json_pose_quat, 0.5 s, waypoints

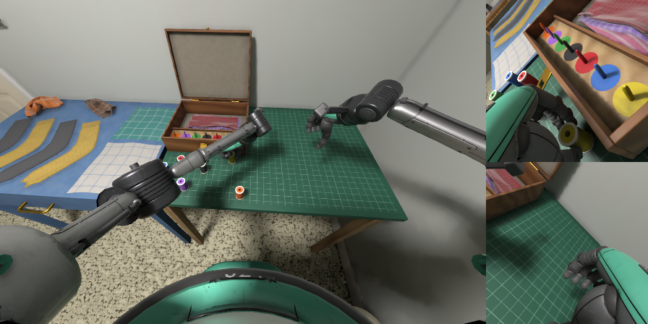R 504 -239 174, 1 0 -100, 99 14 1, 60, tips 15 9 124, 21 84 125, 4 85 126, -13 85 122, -28 87 110. L 535 48 41, -1 0 -100, -25 -97 0, 22, tips 15 -26 124, 24 -64 125, 6 -62 125, -10 -40 59, -21 -40 54. Base. Head 0 48. Camera 109 0 547, 61 0 -79, 0 -100 0
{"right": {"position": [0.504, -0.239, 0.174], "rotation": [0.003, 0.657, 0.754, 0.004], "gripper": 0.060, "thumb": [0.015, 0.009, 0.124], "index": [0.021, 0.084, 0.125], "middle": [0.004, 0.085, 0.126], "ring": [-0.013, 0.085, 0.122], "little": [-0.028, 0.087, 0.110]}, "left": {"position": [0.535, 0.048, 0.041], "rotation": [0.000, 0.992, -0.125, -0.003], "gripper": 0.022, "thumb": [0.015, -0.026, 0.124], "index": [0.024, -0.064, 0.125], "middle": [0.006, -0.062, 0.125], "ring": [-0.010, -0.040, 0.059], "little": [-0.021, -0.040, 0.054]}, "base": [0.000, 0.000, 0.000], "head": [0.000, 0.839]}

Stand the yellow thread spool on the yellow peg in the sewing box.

{"right": {"position": [0.504, -0.240, 0.174], "rotation": [0.004, 0.657, 0.754, 0.005], "index": [0.021, 0.085, 0.125], "ring": [-0.012, 0.085, 0.122]}, "left": {"position": [0.535, 0.048, 0.059], "rotation": [0.001, 0.992, -0.125, -0.007], "gripper": 0.007, "thumb": [0.016, -0.040, 0.121], "index": [0.023, -0.056, 0.123], "middle": [0.006, -0.057, 0.122], "ring": [-0.010, -0.041, 0.057], "little": [-0.021, -0.041, 0.051]}}
